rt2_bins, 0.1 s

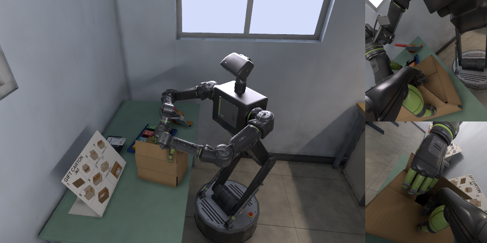R 457 -144 205, -2 -1 -100, 85 53 -2, 19, tips 12 12 127, 20 40 116, 5 51 120, -12 63 122, -28 65 109. L 461 -34 208, 2 0 -100, 68 73 1, 61, tips 12 -3 124, 21 -79 125, 4 -79 125, -13 -80 122, -27 -82 110. Base. Camera 981 902 1177, -44 -70 -57, -84 54 -1

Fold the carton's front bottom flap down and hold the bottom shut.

0 128 128 128 128 128 128 255 127 117 130 128 137 132 128 133 131 128 128 128 128 128 128 128 128 128 129 127 128 134 129 126 128 128 128 128 128 128 128 128 128 128 128 128 128 128 128 128
